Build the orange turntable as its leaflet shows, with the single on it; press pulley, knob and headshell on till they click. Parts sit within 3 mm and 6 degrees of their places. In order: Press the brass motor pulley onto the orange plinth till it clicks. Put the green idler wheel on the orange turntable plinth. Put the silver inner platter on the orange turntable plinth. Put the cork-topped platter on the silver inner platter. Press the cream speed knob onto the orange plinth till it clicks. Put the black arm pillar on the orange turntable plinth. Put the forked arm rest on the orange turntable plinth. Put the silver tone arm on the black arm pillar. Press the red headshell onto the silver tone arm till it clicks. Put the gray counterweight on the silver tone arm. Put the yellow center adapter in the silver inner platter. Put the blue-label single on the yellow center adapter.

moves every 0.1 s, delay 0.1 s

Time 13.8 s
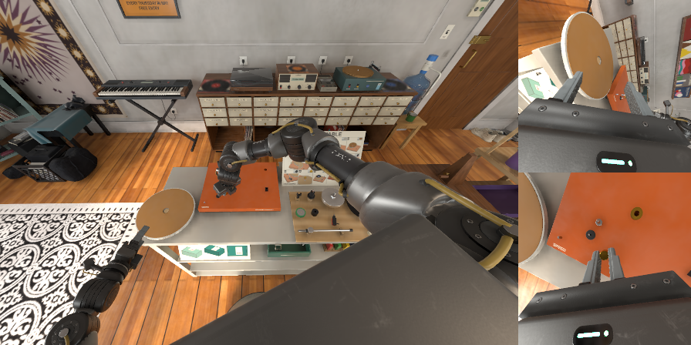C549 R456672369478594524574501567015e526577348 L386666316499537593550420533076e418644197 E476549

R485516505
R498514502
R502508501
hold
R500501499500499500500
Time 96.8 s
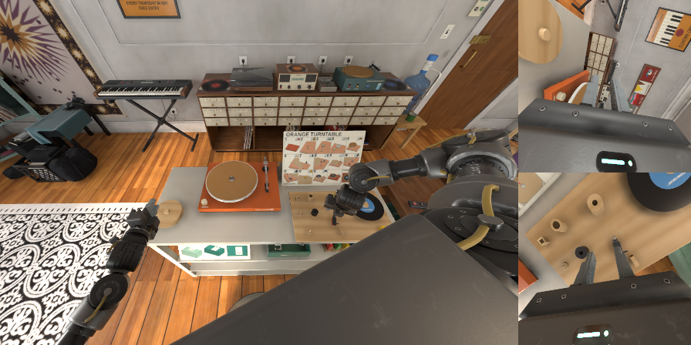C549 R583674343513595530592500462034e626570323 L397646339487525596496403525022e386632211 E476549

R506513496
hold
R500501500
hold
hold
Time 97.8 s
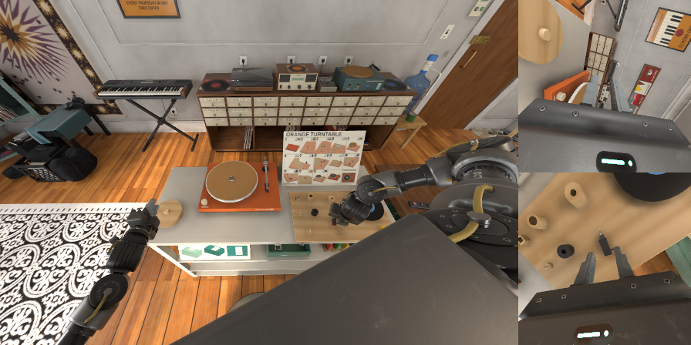C549 R586680339513595529592500460034e628571320 L397646339487525596496403525022e386632211 E476549

hold
hold
hold
R501506502500496500500
R503513504500492500500
R504523506500489500500
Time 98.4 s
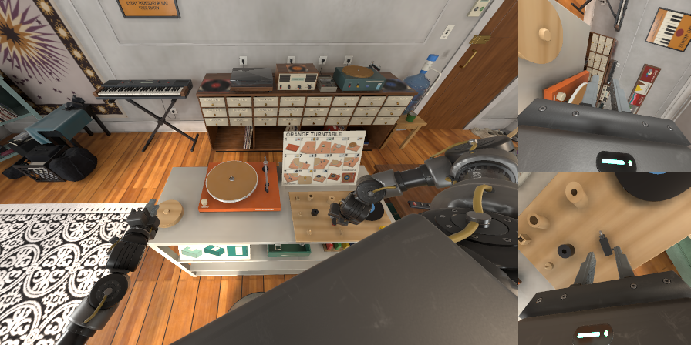C549 R586680340513595530592500462034e628572320 L397646339487525596496403525022e386632211 E476549

R504528508500489500500
R503526508500492501500e493510504
R502520507
R501510504
R500504501
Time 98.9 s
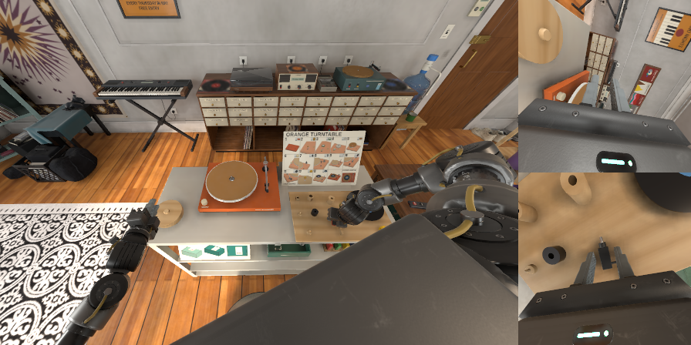C549 R588692343508595531597500475034e626576321 L397646339487525596496403525022e386632211 E476549

hold
hold
R500499500500500500466
hold
hold
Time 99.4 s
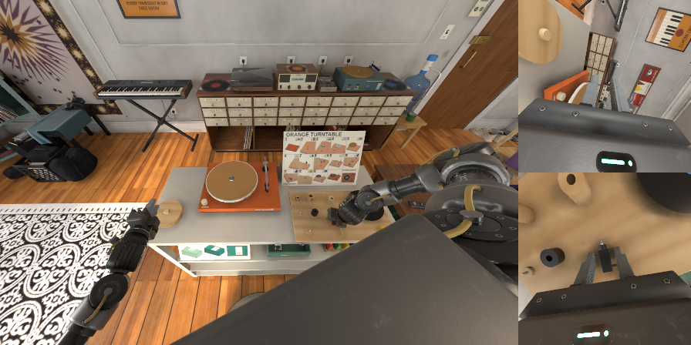C549 R588693344508595531597500475034e626577321 L397646339487525596496403525022e386632211 E476549

hold
hold
hold
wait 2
R499488500
R495476502
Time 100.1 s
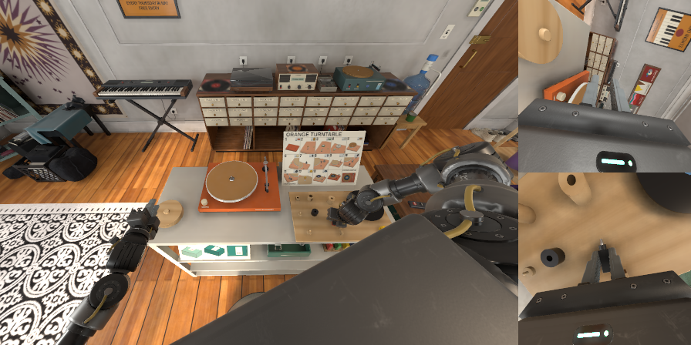C549 R588693344508595531597500475017e626577321 L397646339487525596496403525022e386632211 E476549

R481470510500498500500
R465474517500496500500
R454478522500495499500
R448481522500495499500
R447484519500496499500
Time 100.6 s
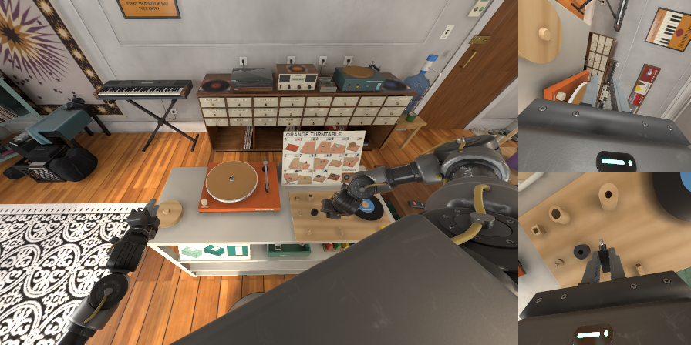C549 R576681349506595531598501479017e623574326 L397646339487525596497403525022e386632211 E476549

R446485515500495500500e454505534
R445486511500495500500
R444486508499495500500
R443487504499495500500
R443488501500495499500
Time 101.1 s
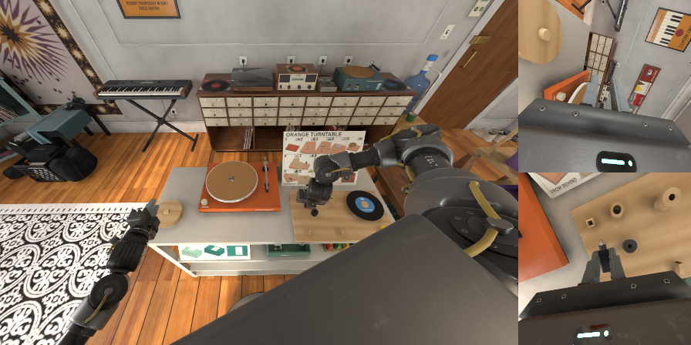C549 R550674356503595532599500488017e601576341 L397646339487525596496403525022e386632211 E476549

R443489497500495499500
R442490496500495500500e438496521
R443492498500494500500e438490518
R445495502500494500500e441489513
R456506506500496500500e456498506
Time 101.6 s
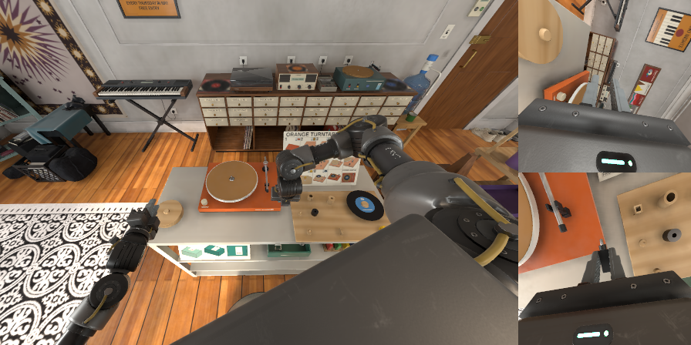C549 R522669355501595532600500497017e573576352 L397646339487525596496403525022e386632211 E476549

R469515509500497500500e472506501
R486517511e489508499
R496510512
R501504509
hold
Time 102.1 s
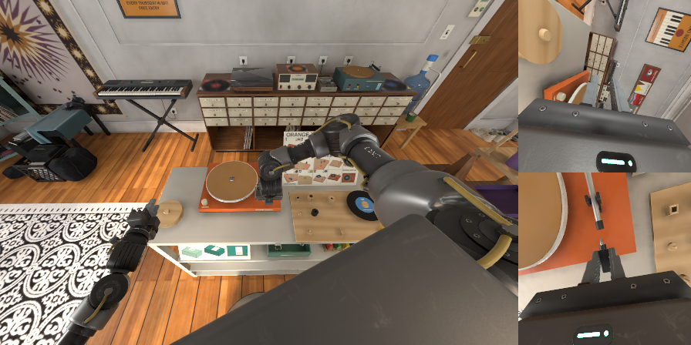C549 R508674360500595531600499502017e559577353 L397646339487525596496403525022e386632211 E476549

hold
hold
hold
hold
R501500500
